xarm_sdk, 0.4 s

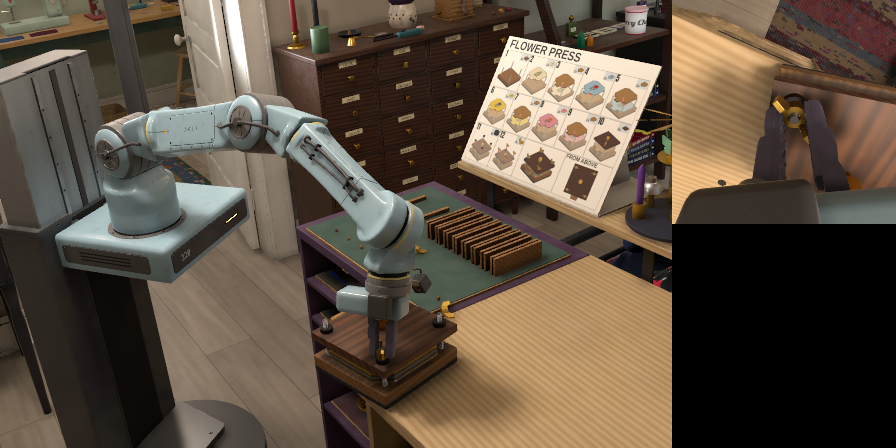R 725 -284 97, 0 -27 -96, -100 1 0, 15. Base. Camera 1143 -1207 788, -42 80 -42, 90 42 -10
arm.set_servo_cartesian([725.0, -283.9, 97.1, -179.8, -15.5, -90.4])
arm.set_gripper_position(176)
base.move(0.0, 0.0, 0.0)

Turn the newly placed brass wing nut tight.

arm.set_servo_cartesian([726.7, -286.2, 97.2, -179.7, -15.5, -98.1])
arm.set_gripper_position(7)
base.move(0.1, 0.1, 0.0)
